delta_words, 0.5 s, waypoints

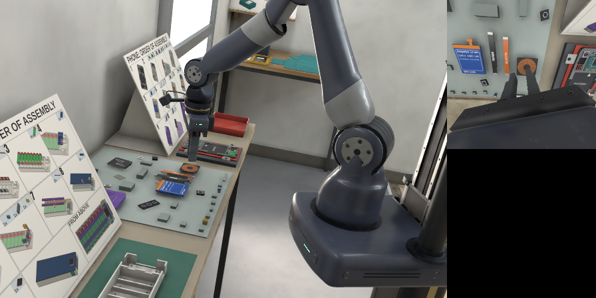R -11 530 1202, 0 100 0, -17 0 99, 21. Base. Camera 584, 5 39 92, 99 -14 0

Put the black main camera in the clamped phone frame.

R left 48 away 25 ccw 38 B500499500
